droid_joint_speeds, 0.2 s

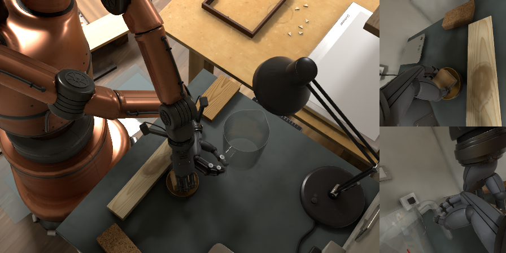R joints -7 107 38 46 11 -87 19, 687 56 994, 98 15 -15, 18 -97 18, 5, tips 13 30 104, 18 49 105, 3 46 106, -11 43 102. L joints -14 70 -7 69 -6 25 -26, 594 -5 951, -18 17 -97, -74 63 25, 44, tips 15 -36 103, 17 -93 102, 3 -92 106, -11 -90 102. Torso joints 253. Camera 947 -447 2282, -27 37 -89, 79 61 1

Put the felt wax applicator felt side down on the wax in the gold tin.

[0.01, -0.01, 0.00, 0.03, 0.00, -0.02, 0.00, 1.00, 0.000, 0.000, 0.000, 0.000, 0.000, 0.000, 0.000, 0.000, 0.000, 0.000, 0.000, 0.000, 0.00, -0.02, 0.00, 0.03, 0.00, -0.02, 0.00, 0.16, -0.010, 0.025, -0.005, 0.005, 0.005, 0.000, 0.000, -0.016, -0.006, -0.005, -0.007, -0.006, 0.000]
